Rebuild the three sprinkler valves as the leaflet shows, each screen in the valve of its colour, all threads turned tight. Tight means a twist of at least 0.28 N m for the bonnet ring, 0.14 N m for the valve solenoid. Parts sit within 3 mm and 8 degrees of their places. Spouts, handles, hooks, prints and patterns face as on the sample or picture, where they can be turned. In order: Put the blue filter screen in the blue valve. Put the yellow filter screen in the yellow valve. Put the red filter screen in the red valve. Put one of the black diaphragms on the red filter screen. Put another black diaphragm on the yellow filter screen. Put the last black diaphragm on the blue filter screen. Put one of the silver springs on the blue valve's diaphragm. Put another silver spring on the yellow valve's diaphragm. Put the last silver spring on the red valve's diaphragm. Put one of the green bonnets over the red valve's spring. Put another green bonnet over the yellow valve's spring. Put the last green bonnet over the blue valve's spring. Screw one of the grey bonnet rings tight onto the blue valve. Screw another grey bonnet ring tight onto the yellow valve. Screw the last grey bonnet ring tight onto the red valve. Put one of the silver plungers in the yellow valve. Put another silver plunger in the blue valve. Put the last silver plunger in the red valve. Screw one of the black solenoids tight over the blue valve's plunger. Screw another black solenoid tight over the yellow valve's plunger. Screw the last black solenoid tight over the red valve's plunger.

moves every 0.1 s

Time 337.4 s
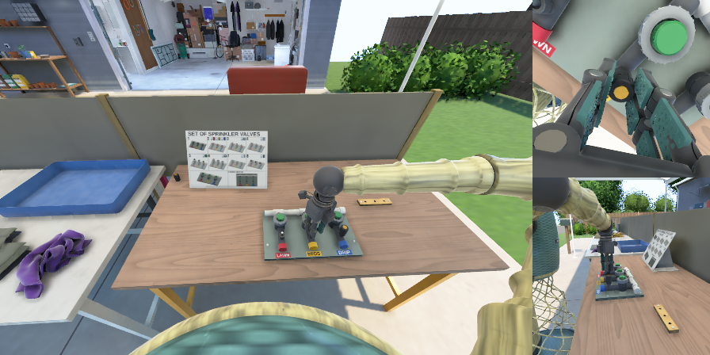C541 R543641344500600500589500545024e657558313 E500541

R500500499500517500500
R500500499500517500500
R500500499500517500500e500503500
R500500499500519500500
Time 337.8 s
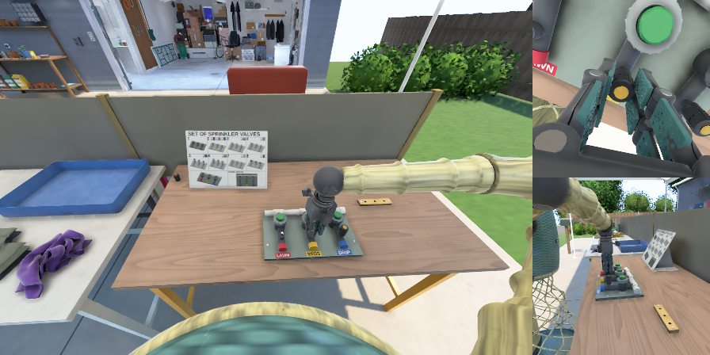C541 R543641344500600500598500521024e657558313 E500541

R500500499500530500500
R500500499500542500500e500500500
R500500499500549500500
R500500499500550500500e500501500
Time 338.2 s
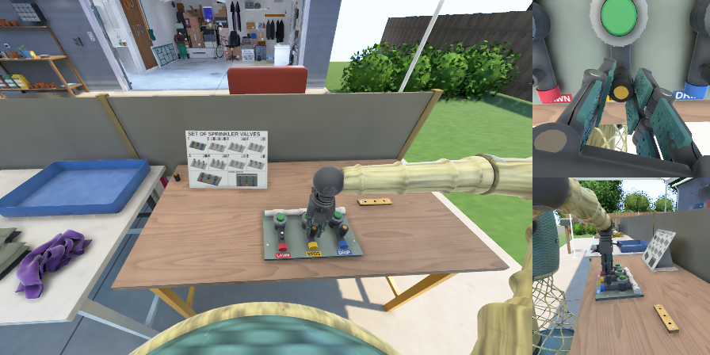C541 R543641344500600500593500463024e657558313 E500541

R500500499500541500500
R500500499500528500500
R500500499500519500500
R500500499500517500500e500502500
